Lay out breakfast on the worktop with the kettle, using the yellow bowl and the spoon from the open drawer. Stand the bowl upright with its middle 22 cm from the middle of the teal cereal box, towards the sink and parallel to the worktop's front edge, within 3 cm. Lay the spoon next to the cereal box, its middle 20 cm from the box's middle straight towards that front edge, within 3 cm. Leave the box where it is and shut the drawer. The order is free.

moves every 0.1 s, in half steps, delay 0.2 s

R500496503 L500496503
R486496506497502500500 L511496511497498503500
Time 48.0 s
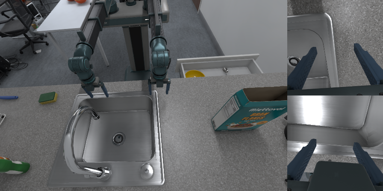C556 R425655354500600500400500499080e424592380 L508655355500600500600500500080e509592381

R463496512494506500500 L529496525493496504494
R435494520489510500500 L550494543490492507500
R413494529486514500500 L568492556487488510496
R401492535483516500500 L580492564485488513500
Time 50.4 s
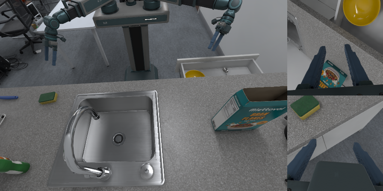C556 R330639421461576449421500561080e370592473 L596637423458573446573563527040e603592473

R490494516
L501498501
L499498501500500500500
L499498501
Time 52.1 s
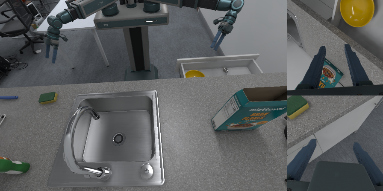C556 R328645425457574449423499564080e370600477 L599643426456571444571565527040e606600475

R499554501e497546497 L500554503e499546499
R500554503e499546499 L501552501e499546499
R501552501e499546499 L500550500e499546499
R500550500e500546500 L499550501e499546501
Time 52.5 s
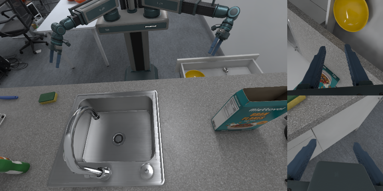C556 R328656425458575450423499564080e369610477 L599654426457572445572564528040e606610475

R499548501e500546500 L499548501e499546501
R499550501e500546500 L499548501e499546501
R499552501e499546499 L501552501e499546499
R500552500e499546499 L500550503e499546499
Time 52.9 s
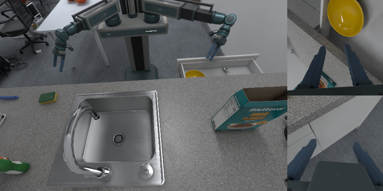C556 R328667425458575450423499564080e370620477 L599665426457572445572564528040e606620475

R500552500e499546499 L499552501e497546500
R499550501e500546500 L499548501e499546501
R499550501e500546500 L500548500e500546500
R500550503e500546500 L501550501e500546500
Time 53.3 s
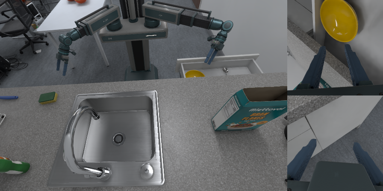C556 R328676425458575450423499564080e369630477 L599674426457572446572564528040e605630475

R501550501e500546500 L499550501e499546499
R500550500e499546499 L499550501e497546500
R499548501e500546500 L500546500e499546501
R499540501e503546503 L501540501e503546503
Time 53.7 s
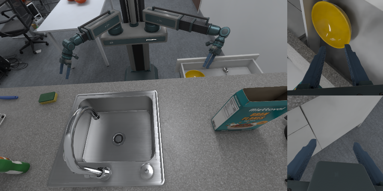C556 R328687425458575450423499564080e370640477 L599685426457572445572564528040e606640475

R499530501e504536504 L500530503e501536504
R501516501e501520501 L499516501e500520503
R500504500
hold
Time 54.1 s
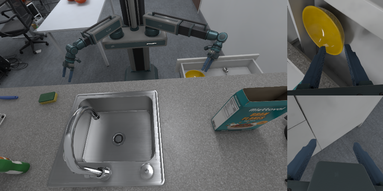C556 R328694425457574449423499564080e370647477 L599692426456571444571565527040e606647476

R499498501
hold
hold
L499506501504498496500
L500516503508496491500
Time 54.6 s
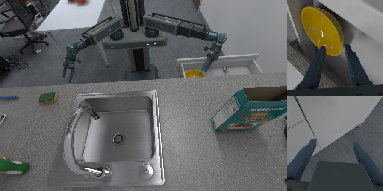C556 R328694425457574449423499564080e370647477 L599692426456571444571565527040e606647475

L499524504514492489500
L499528504517492486500
L496528501517494486500
L496524499515494487500
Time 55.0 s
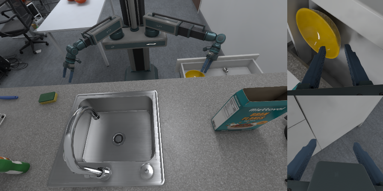C556 R328694425457574449423499564080e370647477 L599696426464578449575557535040e601647474

L496520496515496490500
L496516493514498491500
L496512493510500493500
L494508494508500494500
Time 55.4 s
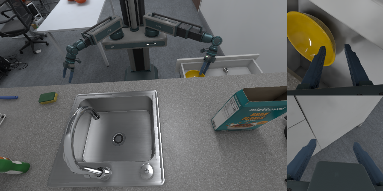C556 R328694425457574449423499564080e370647477 L598701425472586457577546543040e597647469

L497504497
hold
hold
L499498501500500500460
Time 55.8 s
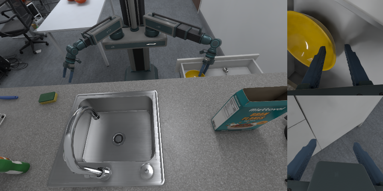C556 R328694425457574449423499564080e370647477 L598703424475588461579542545040e595647466

hold
hold
hold
hold
hold
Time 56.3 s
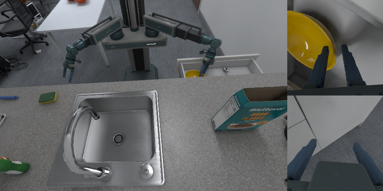C556 R328694425457574449423499564080e370647477 L598703424475589461579542545013e595647466

hold
hold
L504496501497500500500
L507492501494500503500
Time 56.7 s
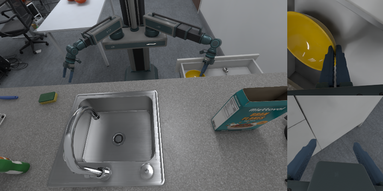C556 R328694425457574449423499564080e370647477 L597702424474588460578543545003e595647466

L518488504492498506500
L530486507492496506500
L533486507492496506500
L526488505493498504500
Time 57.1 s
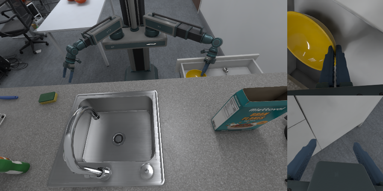C556 R328694425457574449423499564080e370647477 L602701425472585455576548544003e599647469

L516492504494498503500
hold
hold
hold
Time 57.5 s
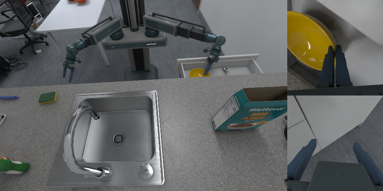C556 R328694425457574449423499564080e370647477 L605700425471583453575550543003e603647471

R500496500 L499494501
R500486500e501488501 L499486501e501488501
R500472503e501474501 L501472501e501474501
R500458503e501462501 L501458501e501462501
R499446501e503456503 L499446501e501456504
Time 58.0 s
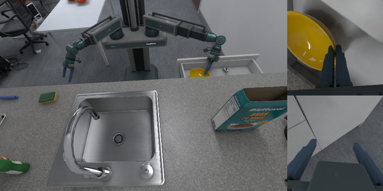C556 R328691425457574449423499564080e370645477 L605697425471583453575550543003e603645471

R499438501e506454506 L499436501e503454508
R499440501e504454504 L499438501e504454507
R500444500e501454501 L500442500e501454501
R500446500e500454500 L499444501e500454500
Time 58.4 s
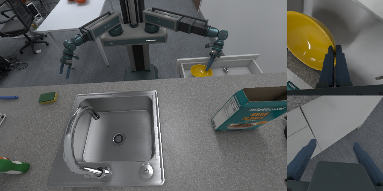C556 R328679425456573447423499564080e371635478 L605685425470582451574552542003e603635472

R499444501e501454501 L499442501e501454501
R500444503e501454501 L500442503e500454503
R499446501e501454501 L501444501e501454501
R500446500e500454500 L500444500e500454500
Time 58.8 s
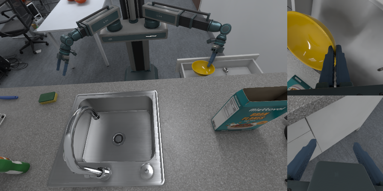C556 R328669425456573447423499564080e371625478 L605675425470582451574552542003e603625472

R500446500e500454500 L499444501e500454500
R500450503e500454500 L499446501e499454499
R500458503e496454496 L499456501e497454494
R499470501e496468496 L500470500e497468494
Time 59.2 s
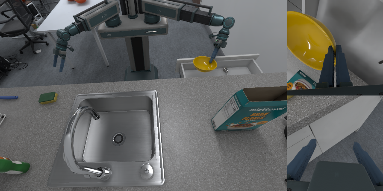C556 R328661425456573448423499564080e371615478 L605667425471582451574552542003e603615472

L500486500
hold
hold
hold
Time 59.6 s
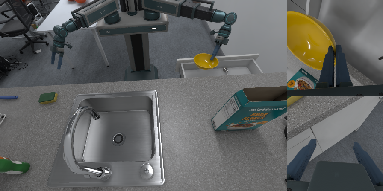C556 R328657425457574449423499564080e370611477 L605663425471583453575550543003e603611471

L497496500
L490492485496496501500
L478486465493492504500
L467482442492488506500
L457482427489486506500
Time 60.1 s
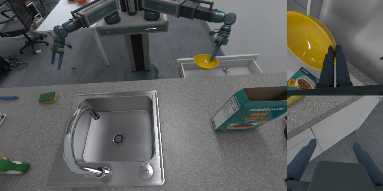C556 R328657425457574449423499564080e370611478 L602662420472581449572553544003e601611469

L446484416490482504500
L437488410493480504500
L436492409496478501500
L436494409496478501500
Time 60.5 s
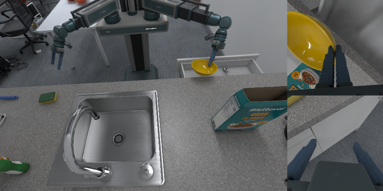C556 R328657425457574449423499564080e370611477 L590660402477578442564557551003e590611459

L434494410499478501500
L434496410499478501500
L434496410499480501500
L437496410499480501500
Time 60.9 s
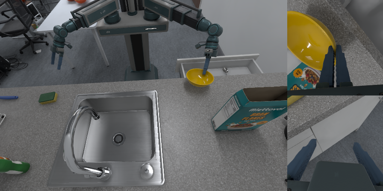C556 R328657425457574449423499564080e370611477 L578660385485578439556557560003e574611445

L438496409499478501500
L440498407500478500500
L444498406500480500500
L451500404500480500500
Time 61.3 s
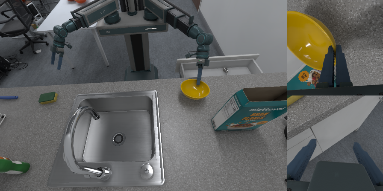C556 R328657425457574449423499564080e370611477 L565660366495578438546557568003e558611429

L460500407501482501500
L468502410501484501500
L477502415504486501500
L481504422504488501500
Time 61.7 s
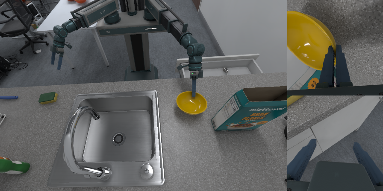C556 R328657425457574449423499564080e370611477 L555661344504580439535555575003e547611409

L485504432504488501500
L488506441506490500500
L490508453509492503500
L491512466511496503500
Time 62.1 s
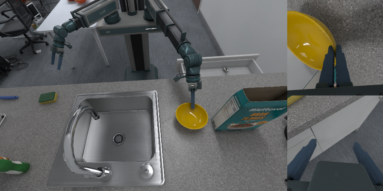C556 R328658425457574449423499564080e370611477 L552662331508582443529552580003e542611391

L496510482511498503500
L499508493510500501500
L499504501507500501500
L500500503
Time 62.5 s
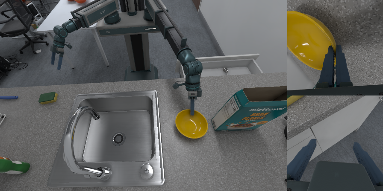C556 R328658425457574449423499564080e370611478 L551665325508586450527546584003e542611382

hold
hold
L500500503503500500537
hold
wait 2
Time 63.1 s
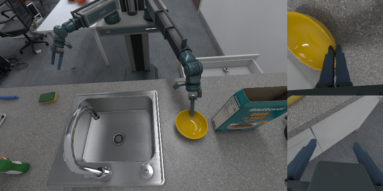C556 R328657425457574449423499564080e370611478 L551665325508587451526546585003e542611381

hold
hold
hold
hold
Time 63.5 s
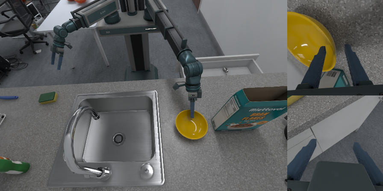C556 R328658425457574449423499564080e370611478 L551666325508587452527545585040e542611381

L499490504494500500500
L499482507489500497500
L499474516482500496500
L500468525477500497500
L520470545479492504500
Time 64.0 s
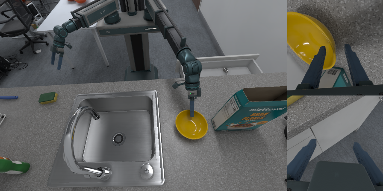C556 R328658425457574449423499564080e370611478 L550663327509582443527552581040e541611386

L543478562485482513500
L560486570489474520500
L564492569493472524497
L568496567495474526500
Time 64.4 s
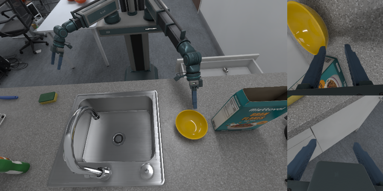C556 R328658425457574449423499564080e370611478 L560659340510577436511563577040e546611402

L570498566497474525500
L570498566497472525500
L570498566499472524500
L570500566499472524500
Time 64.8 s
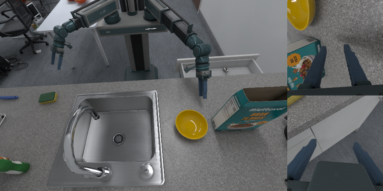C556 R328658425457574449423499564080e370611478 L574659353508577436484564575037e559611415

L568500564499472524500
L568500564499472524500
L568500564499474524497
L568500564499474524500
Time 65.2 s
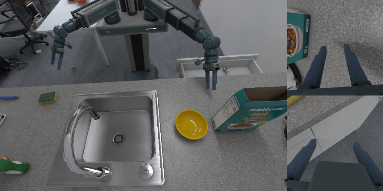C556 R328657425457574449423499564080e370611478 L589660366507578437458559569037e571611426

L568500564499472524500
L570500563499472524500
L570500563500472525500
L570500563502472524500
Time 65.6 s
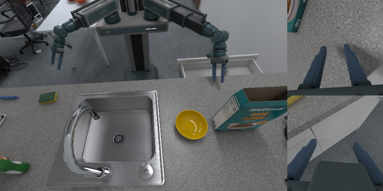C556 R328657425457574449423499564080e370611478 L604660379505578438435550558034e584611437

L568500564500472523500
L568500564500472523500
L568500564502472524500
L570500563502472524500
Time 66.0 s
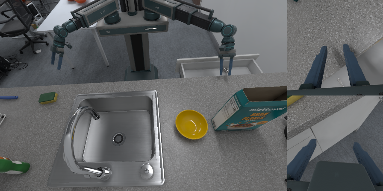C556 R328657425457574449423499564080e370611478 L618661392504579439417537543034e597611448

L568500562500472523497
L567500563500470523500
L568500564502470524500
L567500563502472524500
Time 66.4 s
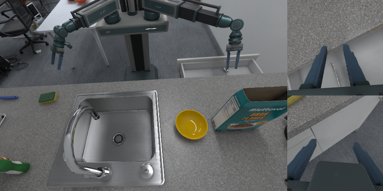C556 R328657425457574449423499564080e370611478 L633661405503580440405521524034e610611457

L567500560502474521500
L560500553502476518500
L550500546502478516500
L539500538502482513500
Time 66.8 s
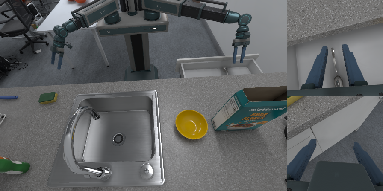C556 R328657425457574449423499564080e370611478 L645662415501581441401507508031e623611467

L529498528502488510500
L516498515500494506500
hold
hold
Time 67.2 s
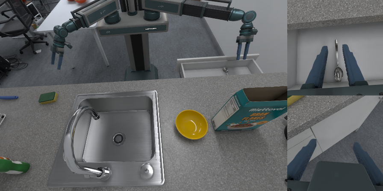C556 R328657425457574449423499564080e370611478 L652662421501581442400500498031e630611471

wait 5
R499500501 L499500501
R499510501e500512500 L499508501e500512500
R500524500e500524500 L499522501e500524500
R500536500e500538500 L500536500e500538500
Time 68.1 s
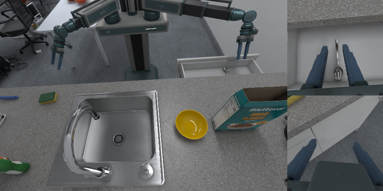C556 R328658425457574449423499564080e370612477 L652662421501581442400500499031e630612471

R499548501e499544499 L501548501e501544496
R499556501e494546494 L499556501e501546493
R499556501e496546496 L499554501e500546494
R500554500e497546497 L499552501e500546497
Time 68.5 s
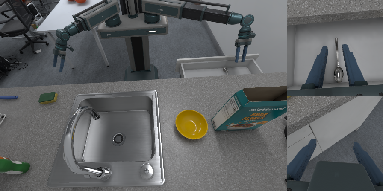C556 R328666425457575449423499564080e370621477 L652671421501582442400500499031e630621470

R500550503e500546500 L500550503e500546500
R499550501e500546500 L499552501e500546497
R499552501e499546499 L499552501e500546497
R500550500e499546499 L500550500e499546499
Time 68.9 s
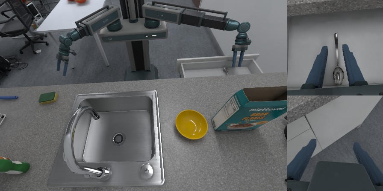C556 R328678425458575450423499564080e370631477 L652682421501582443400500499031e630631470

R500552500e499546499 L500552500e501546499
R499550501e500546500 L499550501e500546500
R499550501e500546500 L499550501e500546500
R499548501e501546501 L500548503e500546500
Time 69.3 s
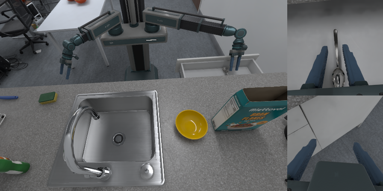C556 R328688425458575450423499564080e369641477 L652692421501582443400500499031e630641470

R499542501e503546503 L501542501e500546503
R499530501e504538504 L499530501e499538504
R500514503e503520503 L499514501e497520503
hold
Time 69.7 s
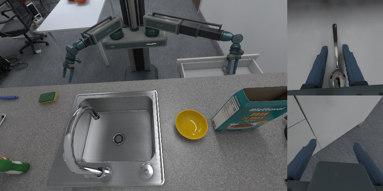C556 R328696425457574449423499564080e370650477 L652700421501581442400500498031e630650471

hold
R500498500
hold
hold
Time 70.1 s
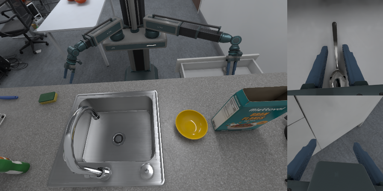C556 R328697425457574449423499564080e370650478 L652701421501581442400500499031e630650471

L500502503503500500500
L499510507508500500500
L497516509514502500500
L497518509517502500500
L499516507517500500500
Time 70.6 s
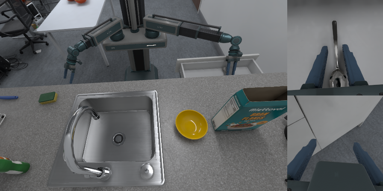C556 R328697425457574449423499564080e370650477 L651704422501585447400500499031e630650469

L499514504516500501500
L499510501513500501500
L500508500510500501500
L499504501506500500500
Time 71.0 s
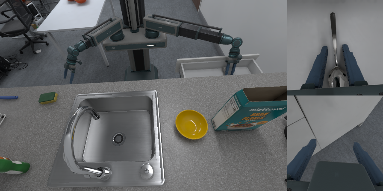C556 R328697425457574449423499564080e370650477 L651707423500589455400500499031e630650464

hold
hold
L501498501500500500469
hold
